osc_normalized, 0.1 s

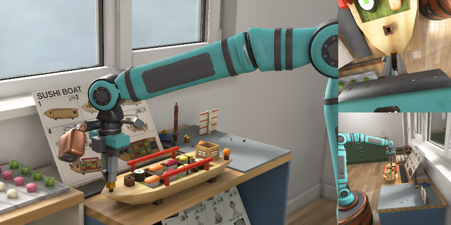R 602 382 95, -1 0 -100, -99 -11 0, 13. Camera -448 1063 596, 74 -62 -25, -64 -77 2

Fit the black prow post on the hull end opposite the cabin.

[0.000, 0.001, -0.017, 0.000, 0.000, 0.000, 0.84]
